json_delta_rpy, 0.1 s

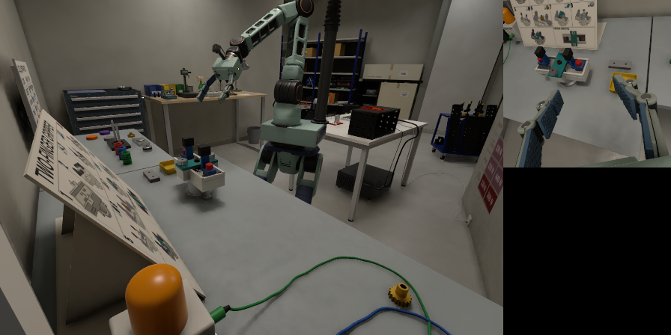R 400 -162 255, 78 4 -62, 3 -100 -2, 80. Base. Camera 1114 374 349, -82 -42 -38, -46 89 1

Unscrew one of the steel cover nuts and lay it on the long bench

{"arm": {"position": {"x": 13.7, "y": 16.2, "z": 5.1}, "rotation": {"roll": -0.1, "pitch": -0.5, "yaw": 2.3}, "grip": 0.45}}
